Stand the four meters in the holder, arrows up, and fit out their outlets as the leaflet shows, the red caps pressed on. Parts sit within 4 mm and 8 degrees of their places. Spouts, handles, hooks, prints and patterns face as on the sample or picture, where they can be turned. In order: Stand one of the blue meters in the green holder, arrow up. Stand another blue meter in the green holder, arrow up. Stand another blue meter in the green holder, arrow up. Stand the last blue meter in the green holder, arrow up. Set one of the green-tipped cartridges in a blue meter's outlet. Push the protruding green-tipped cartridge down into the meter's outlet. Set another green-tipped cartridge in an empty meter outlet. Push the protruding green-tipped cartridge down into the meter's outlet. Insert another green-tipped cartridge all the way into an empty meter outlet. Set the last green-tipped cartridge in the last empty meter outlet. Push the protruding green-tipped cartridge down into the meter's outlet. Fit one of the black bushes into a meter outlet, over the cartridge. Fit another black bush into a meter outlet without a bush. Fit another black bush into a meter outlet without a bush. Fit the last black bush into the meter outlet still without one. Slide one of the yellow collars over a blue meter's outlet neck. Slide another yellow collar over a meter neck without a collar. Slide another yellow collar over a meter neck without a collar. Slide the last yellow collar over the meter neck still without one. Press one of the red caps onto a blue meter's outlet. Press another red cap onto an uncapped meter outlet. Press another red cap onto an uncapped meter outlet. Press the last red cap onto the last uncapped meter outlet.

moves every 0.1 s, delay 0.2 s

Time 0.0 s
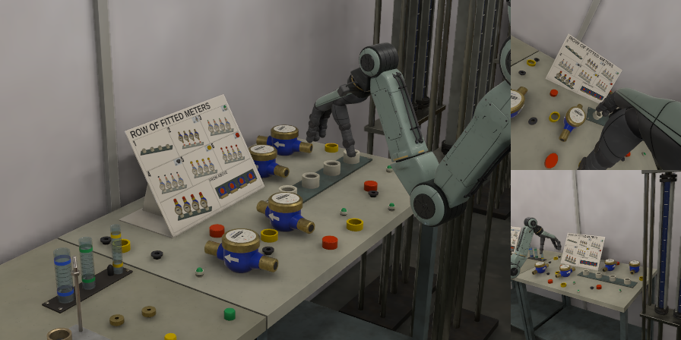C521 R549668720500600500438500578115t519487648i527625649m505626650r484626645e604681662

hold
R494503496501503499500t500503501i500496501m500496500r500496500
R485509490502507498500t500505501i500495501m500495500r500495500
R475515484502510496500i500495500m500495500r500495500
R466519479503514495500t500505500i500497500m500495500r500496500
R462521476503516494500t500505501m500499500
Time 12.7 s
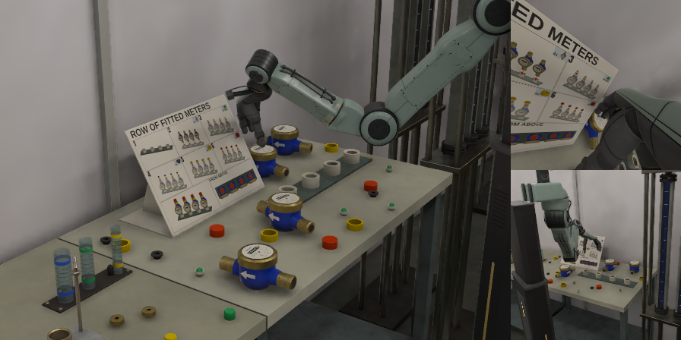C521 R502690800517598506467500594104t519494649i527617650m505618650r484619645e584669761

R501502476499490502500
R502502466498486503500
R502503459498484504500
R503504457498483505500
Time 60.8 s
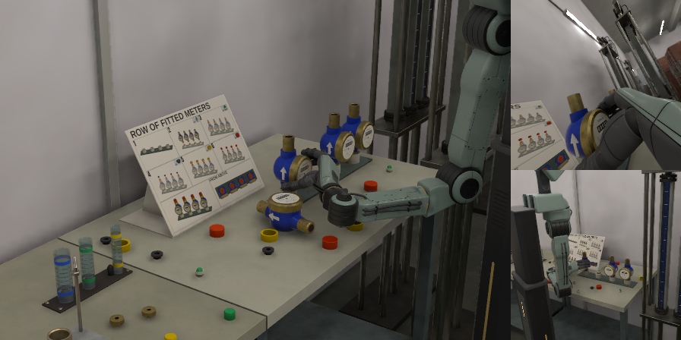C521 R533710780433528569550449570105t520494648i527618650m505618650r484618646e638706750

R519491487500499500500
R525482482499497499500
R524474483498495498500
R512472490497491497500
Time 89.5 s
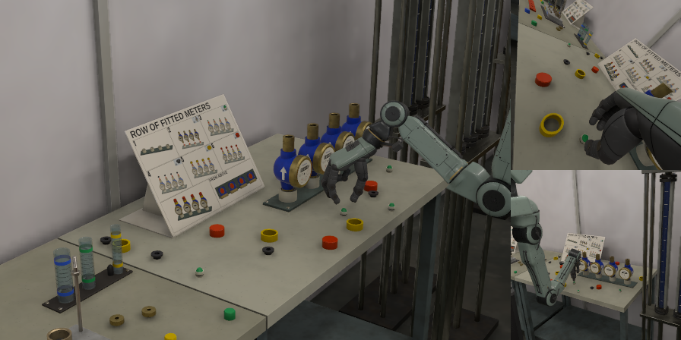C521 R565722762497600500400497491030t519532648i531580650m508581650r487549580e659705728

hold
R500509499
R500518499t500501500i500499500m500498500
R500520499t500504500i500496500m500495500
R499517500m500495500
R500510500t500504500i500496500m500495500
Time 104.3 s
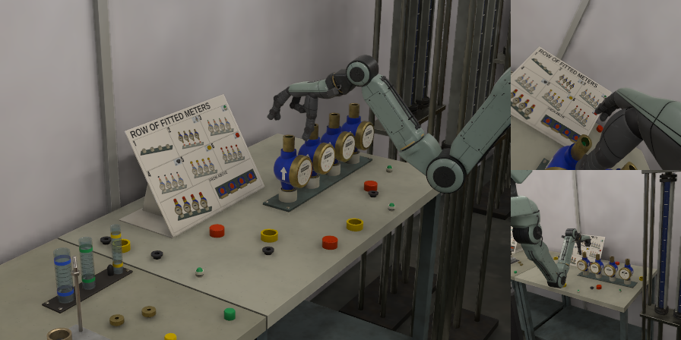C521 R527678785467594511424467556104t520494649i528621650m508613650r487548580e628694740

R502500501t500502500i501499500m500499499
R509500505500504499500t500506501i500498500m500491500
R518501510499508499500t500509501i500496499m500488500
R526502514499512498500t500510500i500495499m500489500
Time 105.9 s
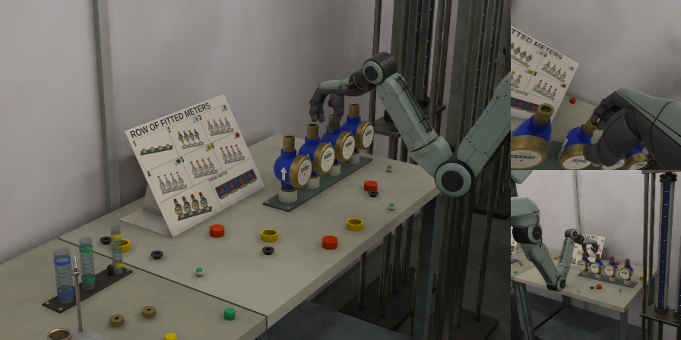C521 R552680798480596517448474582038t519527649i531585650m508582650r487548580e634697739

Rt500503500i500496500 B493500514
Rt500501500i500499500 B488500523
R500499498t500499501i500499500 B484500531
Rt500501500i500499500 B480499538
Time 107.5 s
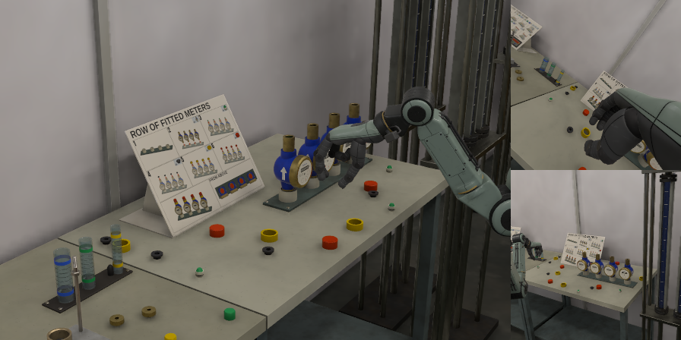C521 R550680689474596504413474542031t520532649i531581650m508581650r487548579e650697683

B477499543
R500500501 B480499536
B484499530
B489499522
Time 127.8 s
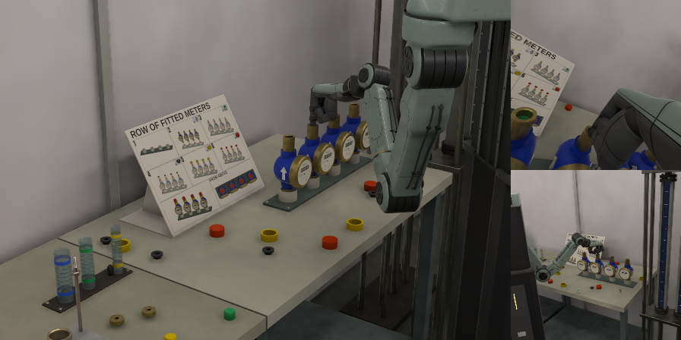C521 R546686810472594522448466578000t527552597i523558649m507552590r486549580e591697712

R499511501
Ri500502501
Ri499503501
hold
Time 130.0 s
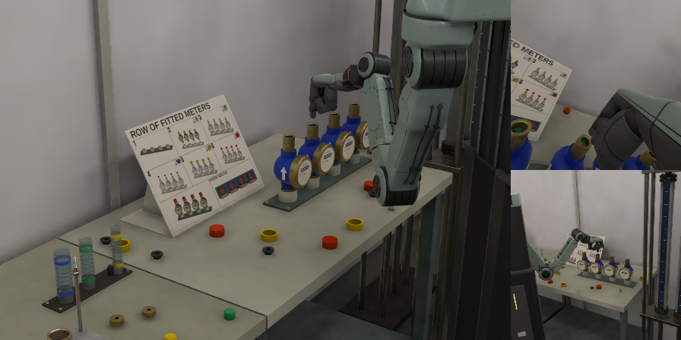C521 R546678810473594521448467579000t527553599i523561650m507552591r486549580e591695717

Rt495441530i506541498m501562544
Rt497457506i507528495m502551519
Rt499480497i505515496m502529502
Rm501515499
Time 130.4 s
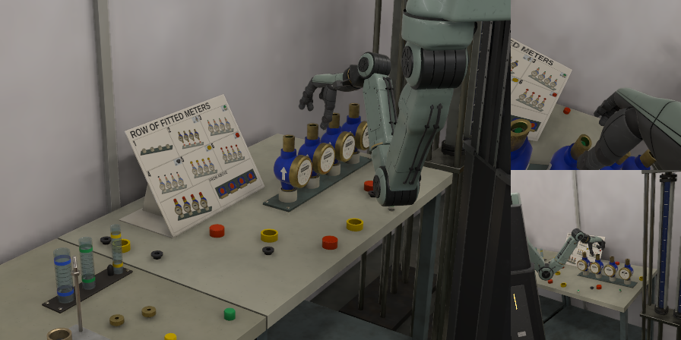C521 R546678811473594521448467579091t521500650i527614652m507604650r486549580e591695717

Rm500508500
R501500499t500505501i500496501m500497500
R510501493498499497500t500509501i500492501m500491500
R521502486496498494500t499511501i500490501m500489500
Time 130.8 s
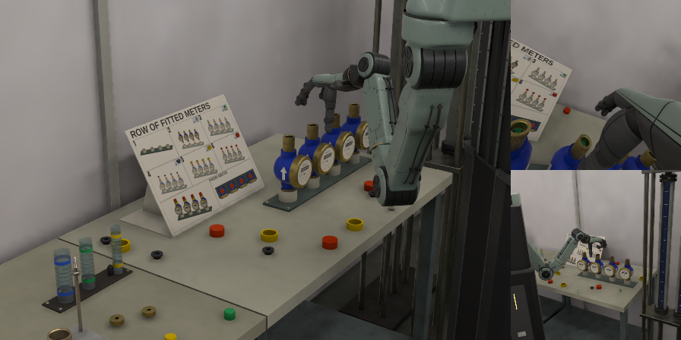C521 R546678810473594521448467578115t520487648i531625649m508625650r486549580e591695717

R531504479495496492500t499510500i500490500m500489500
R538507474494496490500t500510500i500490500m500489500
R540513471493496490500t500510500i500490500m500489500
R539518471494496491500t500511500i500490500m500490500
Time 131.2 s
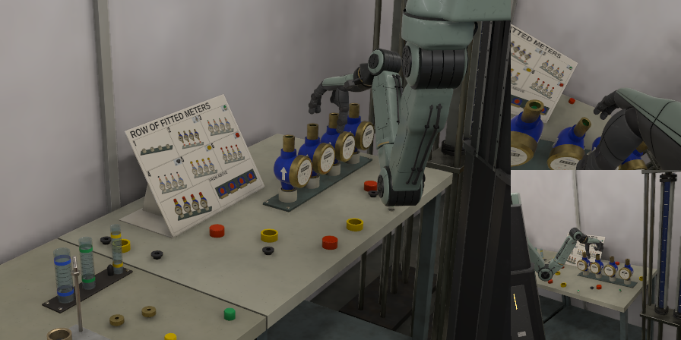C521 R557680803481597515442477578091t519501649i531612650m508611650r486549580e593695717

R538523472495496492500t500510500i500490500m500490500
R536526473495496494500t500509500i500490500m500489500
R534531474496497496500t500509500i500489500m500489500
R532534474497497497500t500509500i500489500m500489500
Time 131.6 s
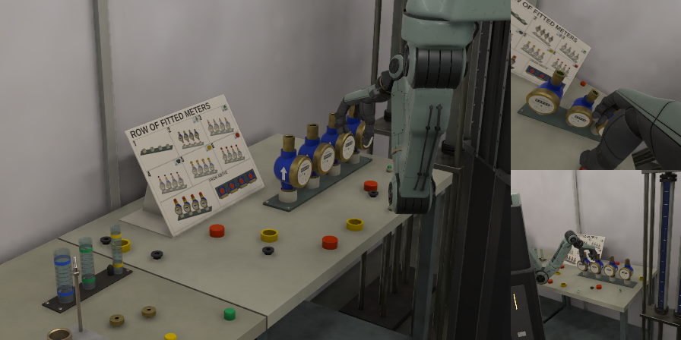C521 R575688790493599507435490575065t519514649i531598650m508597650r486549580e599698711

R531537475498497497500t500509500i500489500m500489500
R529538476499497498500t500510500i500494500m500495500
R527539477499498498500t500500499m500499500
R525538479498498498500t500503499i500496499m500497499r500500499
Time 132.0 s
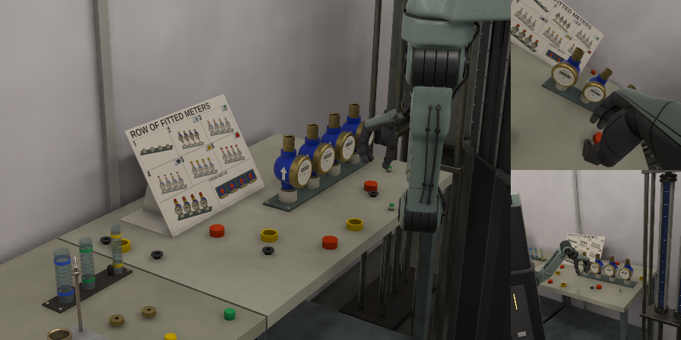C521 R589704779496600504431495573040t519525649i531584650m508583650r486549580e602703696

R518534485t500501500i500498500m500498500r501500500
R509527493t500504500i500498500
R504515498t500499500
R501505499t500504499i500497499m500498499r499500499
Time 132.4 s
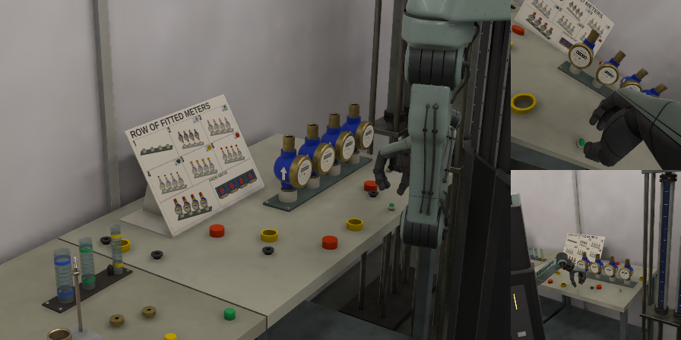C521 R598720771497600502430497571034t519529649i531581650m508581650r487549579e601706682

Rt500501500i500499500m500499500r499500500
hold
Rt500503500i500499500m500498500r500500499
Rt500501500i500501500m500501500r500500501
Rr500500501
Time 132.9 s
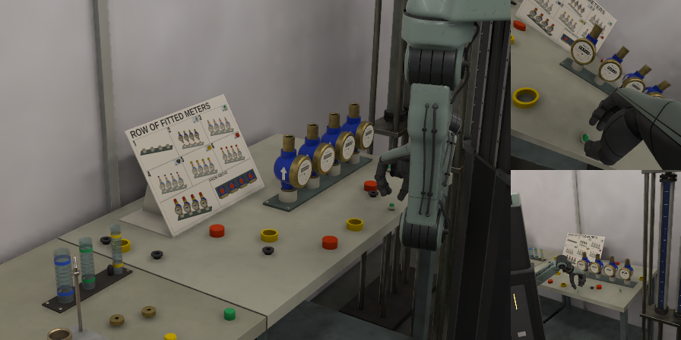C521 R599722770498600502430497571028t520532648i531579650m508579650r486549579e601706680

Rr500500501
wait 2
R499509500
R498519500t500501500i500498500m500498500
R499520499t500504500i500495500m500495500
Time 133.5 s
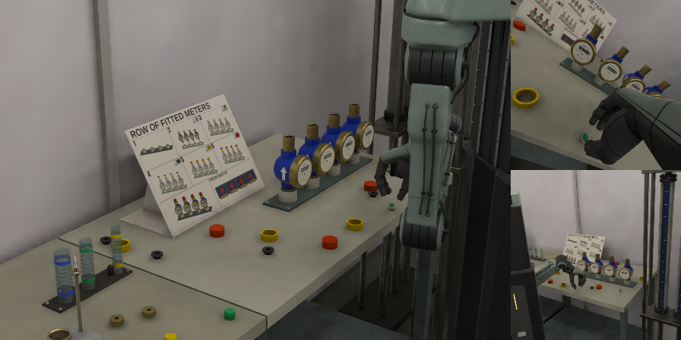C521 R599722771498600502430497571030t520532648i531581650m508581650r486549580e601706680

R500516499i500495500m500495500
R500509500t500503500i500495500m500495500
R500503500t500503500i500495500m500495500
Rt500503500i500495500m500495500
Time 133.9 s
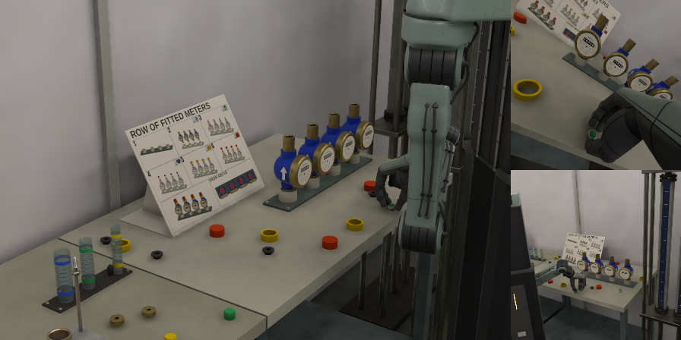C521 R599731770498600501430498571022t520535648i531576650m508576650r486549580e600706676

Rt500503500i500495500m500495500
Rt500503500i500494500m500495500
Rt499499500i500494500m500494500
Rt500501499i500499499m500499499
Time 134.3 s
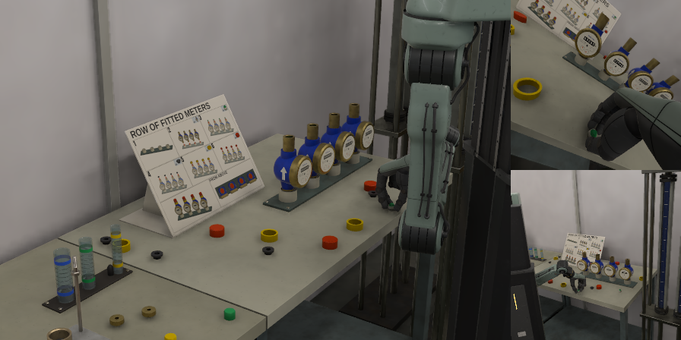C521 R599731770498600502430497571014t520538648i531570650m508570650r486549580e599707676

Rt500506499i499499499m500499499r500500498
Rt501512497i499498498m500498498r500500496
Ri499496499m499496498
R500498500t501510498i499495499m499494498r500500496
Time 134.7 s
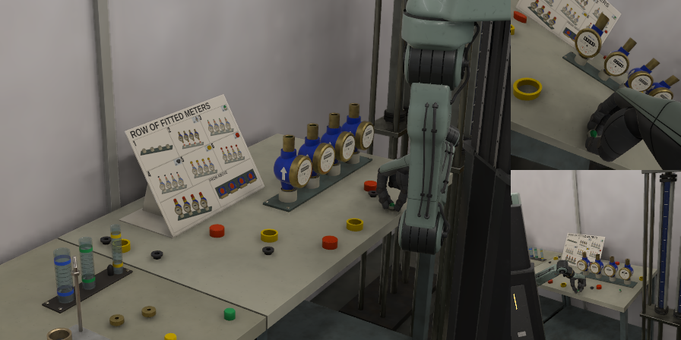C521 R599731770498600502430497571012t520538648i531568650m508569650r486549579e599707676

R499488502i499494498r500500497
R498477507m500496498r500500497
R496473519500499500500r500501497
R494472532
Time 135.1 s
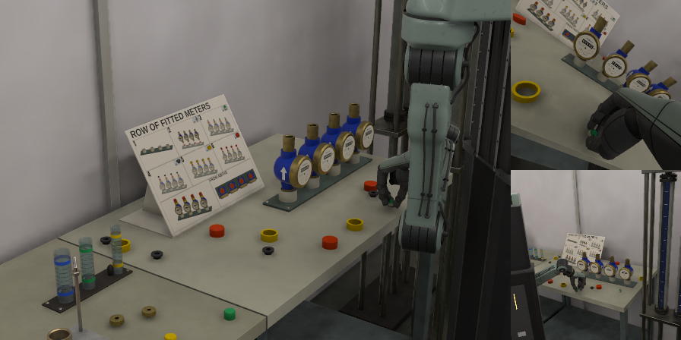C521 R598727771498600502430497571010t520539649i531568650m508568650r486549574e600706677

R492472541t501510497r500501497
R492474544t500507498i499496499m500498499r500501497
R492475543501500500500r500501497
R491474542m500497499r500501498
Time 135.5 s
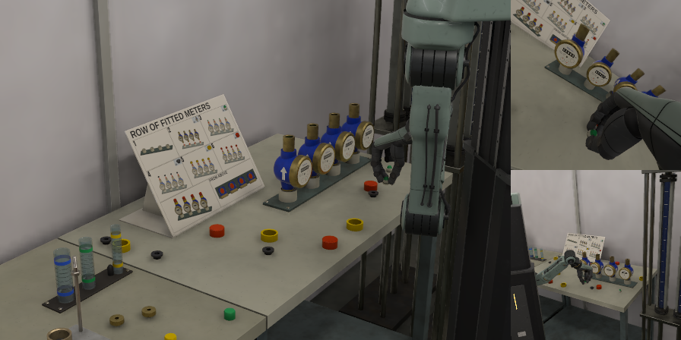C521 R595715786498600502429498570010t520539649i531568650m508568649r486550570e604704693

R491474543t501508498i499494498m500496499r500501499
R491475543t501509497r500501499
R492475543
R492474543502500500500
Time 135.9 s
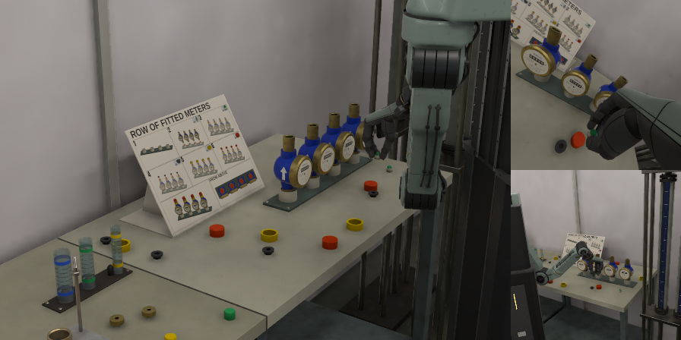C521 R591703805498600502429498570010t520539649i531568650m508568650r486551568e605696714

R492474543i498494498
R491475543
R491475544
R492476544
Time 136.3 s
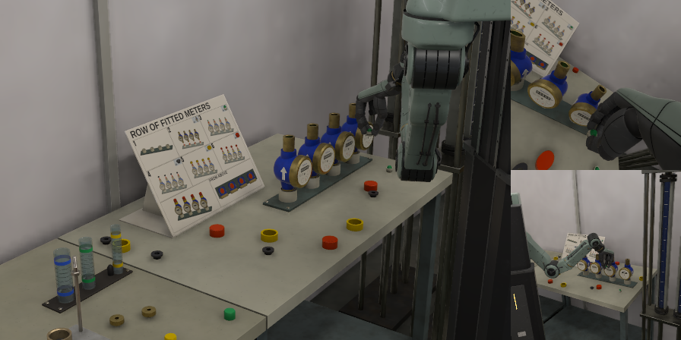C521 R587692825498600502429497570010t520539648i531568650m508568650r486552567e605685733

R492476544
R492478543
R492482541500500500500
R493486538500501500500
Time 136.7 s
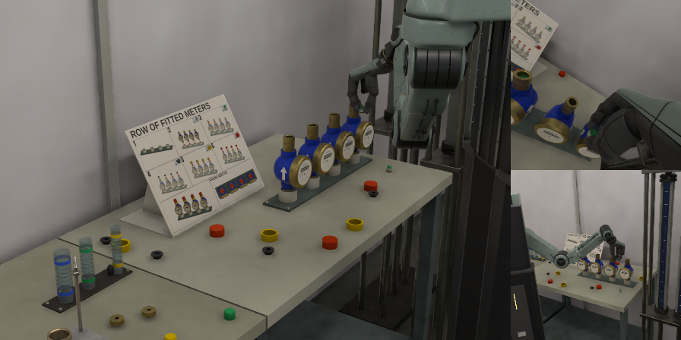C521 R583681845498600502429497570010t520539648i531568650m508568650r486552567e604669749

R495495532500501500500
R498507521
R499511511
R500507504
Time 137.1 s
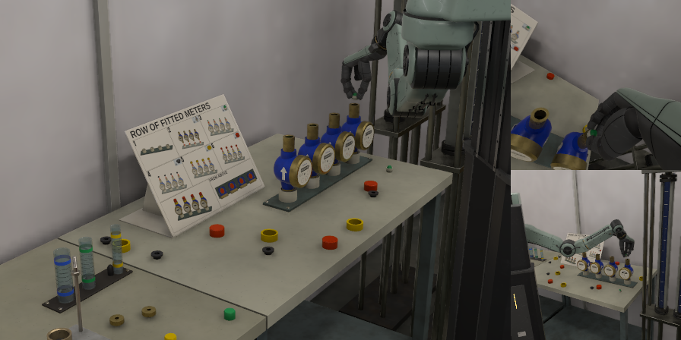C521 R580677860498600500429499570010t520539648i531568650m508568650r486552567e602651761

Rt501508498i499495498
Rt501506499m500497499
hold
Ri499496499
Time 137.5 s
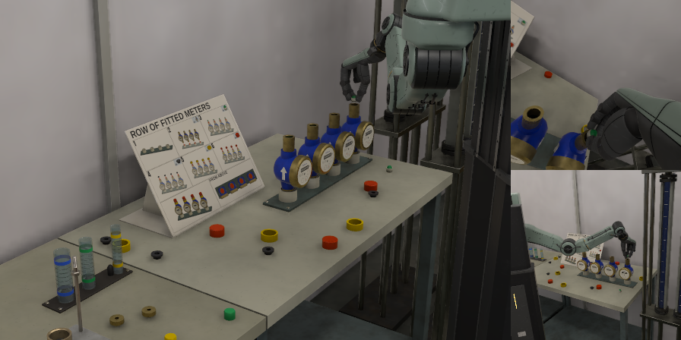C521 R580679862498600501429498571010t520539648i531568650m508568650r486552567e602649762

Rt501507498
hold
hold
R501503500
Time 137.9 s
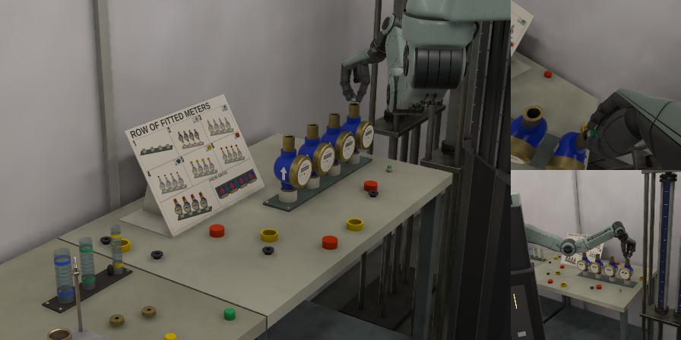C521 R580679862498600501429498571010t520539648i531568650m508568650r486552567e602650762

R502505500
R501505500
R500503500
R500503500
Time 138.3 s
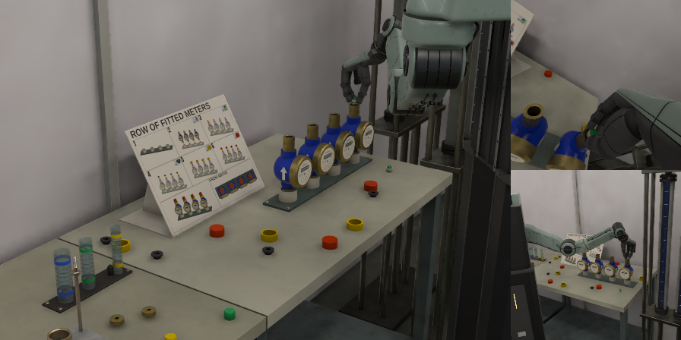C521 R581681862498600501429498571010t520539648i531568650m508568650r486552567e602650762

R500503500
R500504499
R500504499
R501504500t501508498i499495498
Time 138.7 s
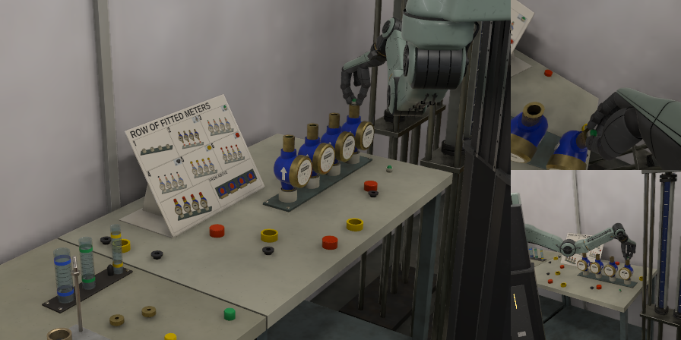C521 R581682862498600501429498571010t520539648i531568650m508568650r486552567e602650761

Rt501509498
R500504500t501511497i499494498m500497499
hold
Rt501510497
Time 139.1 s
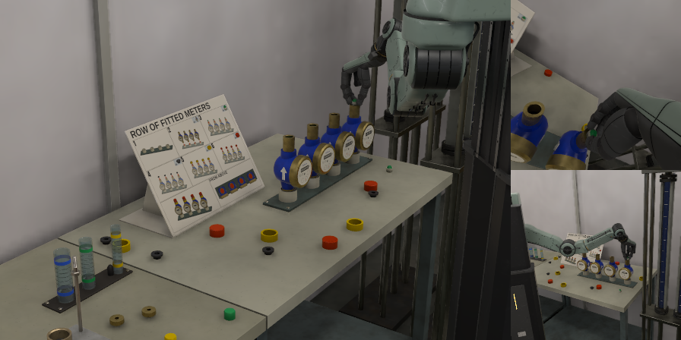C521 R581682862498600502429498571010t520539648i531568650m508567649r486552567e602651761

Rm500498499
hold
hold
R500503500t500505499i499497499m500499500
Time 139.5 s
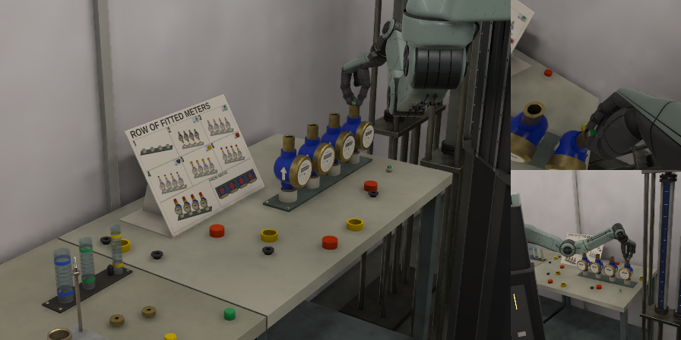C521 R581682862498600502429498571010t520539648i531568650m508567649r486552567e602651761

R500502500t500499500i500499500m500499500
R500501500i500501500m500501500
R500500500
R500499500t500500499i500502500m500502500
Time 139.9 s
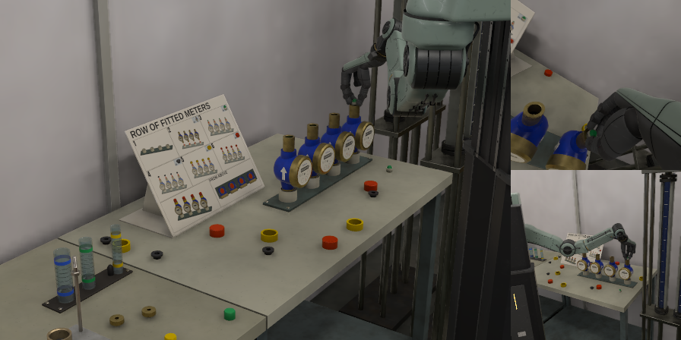C521 R581682862498600501429498571012t520537649i531568650m508567649r486552567e602651761

R500498500t500499500m500502500
R500498500t500495500i500506500m500506500r500500501
R500497500i500509500m500508501r500498505
R500493500t500497500i500507500r500497508
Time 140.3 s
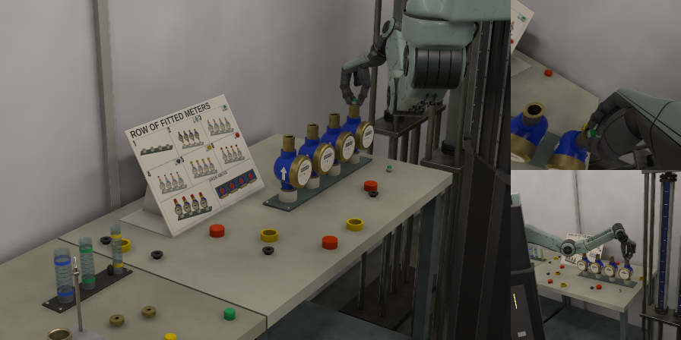C521 R581682862498600501429498571015t520536648i531570650m508570649r486552567e602651761

R500489500t500500501r500497508
R500487500t500502500i499500500r500499506
R500488500m500501500r500500504
R500493500
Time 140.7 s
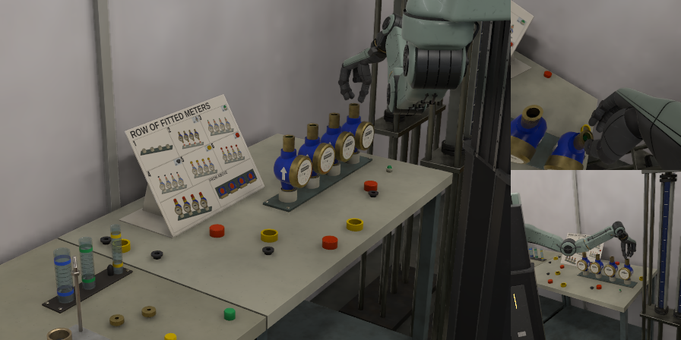C521 R581679862498600501429498571026t520532649i531578650m508577650r486548576e602649762

hold
Rr500500501
hold
R500500499i500501500
Rt517505501i502516502m500506502r500500502
Rt546528491i503544498m501534506r500499519
